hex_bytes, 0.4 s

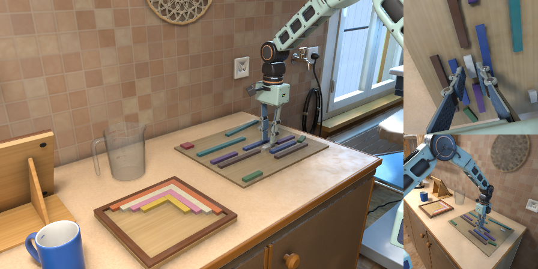R 221 460 1071, -1 100 -1, -64 0 77, 25. Base. Camera 513, -1 39 92, 100 1 0

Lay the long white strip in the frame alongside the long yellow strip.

8087FD875800800800D11800800800
